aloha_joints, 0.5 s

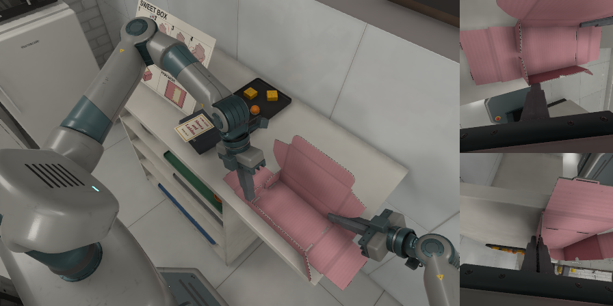R joints 76 63 -80 101 -48 58 -67, 581 -214 40, 1 82 -57, -100 1 1, 2. L joints 106 29 -96 125 -76 62 -85, 437 -19 90, -7 -37 -93, 2 -93 37, 0. Torso joints 563. Camera 128 -266 819, 41 43 -80, 72 -69 0
[1.842, 0.497, -1.667, 2.182, -1.323, 1.079, -1.481, 0.00, 1.319, 1.091, -1.404, 1.758, -0.838, 1.015, -1.172, 0.02, 0.563]

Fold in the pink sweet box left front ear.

[1.829, 0.447, -1.739, 2.223, -1.482, 1.046, -1.387, 0.00, 1.317, 1.091, -1.403, 1.758, -0.836, 1.013, -1.176, 0.00, 0.563]
